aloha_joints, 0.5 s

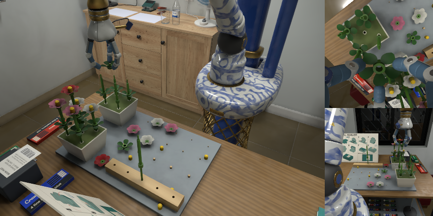R joints 6 30 -46 82 22 77 -80, 454 -295 1069, 0 0 -100, 89 46 0, 44, tips 0 -30 147, 27 15 147, -25 16 146. Torso joints 522. Base. Camera 968 263 1426, -67 -44 -60, -54 84 -1
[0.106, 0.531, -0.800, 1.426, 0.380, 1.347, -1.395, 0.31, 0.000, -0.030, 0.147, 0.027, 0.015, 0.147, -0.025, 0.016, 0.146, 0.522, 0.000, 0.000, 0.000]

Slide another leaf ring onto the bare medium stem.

[0.095, 0.536, -0.777, 1.563, 0.391, 1.207, -1.417, 0.20, 0.000, -0.027, 0.146, 0.023, 0.013, 0.145, -0.021, 0.013, 0.145, 0.522, 0.000, 0.000, 0.000]
